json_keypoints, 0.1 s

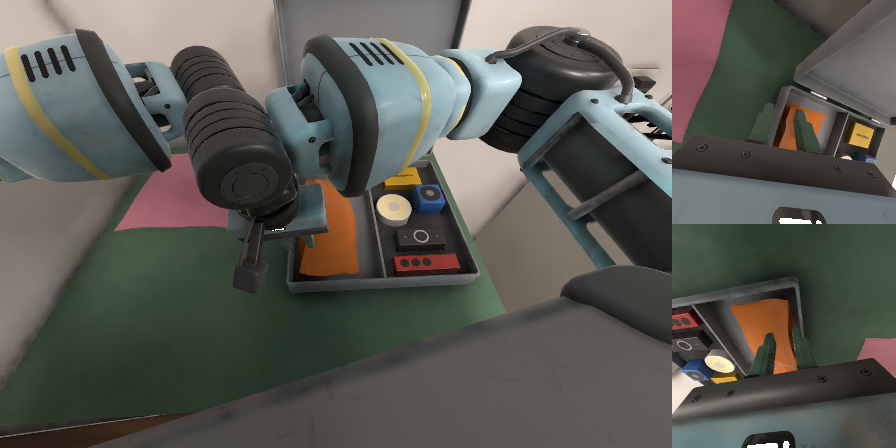R 420 -13 90, 16 -14 -98, 18 98 -11, 25. L 616 -16 95, 39 -30 -87, -9 -95 29, 29. Base. Camera 215 -19 413, 56 -15 -81, -26 -96 0
{"right": {"points": [400.5, 3.0, 207.7, 415.8, -35.2, 92.8, 423.7, 8.3, 88.0]}, "left": {"points": [569.1, 19.7, 199.5, 613.5, -39.6, 101.9, 618.0, 7.3, 87.9]}, "base": [0.0, 0.0, 0.000]}

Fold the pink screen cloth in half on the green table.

{"right": {"points": [425.6, 6.6, 216.6, 443.8, -27.1, 100.2, 445.8, 22.3, 96.8]}, "left": {"points": [585.7, 44.7, 204.3, 631.1, -6.5, 102.1, 627.4, 45.8, 88.5]}, "base": [0.0, -0.1, 0.000]}
